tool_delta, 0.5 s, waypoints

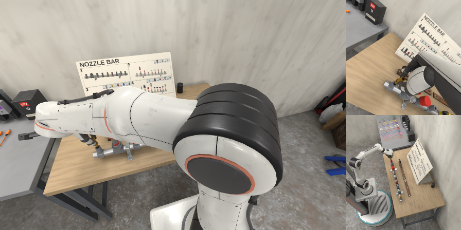R -355 521 381, 0 100 0, -27 0 96, 2, tips 21 50 176, 23 82 177, 9 64 89, -14 61 79, -31 59 72. Base. Camera 680, 0 70 72, 100 0 0

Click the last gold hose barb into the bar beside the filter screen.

R500499515500500500498t501510497i501490497m500500500r500500500l501499501 B500500500
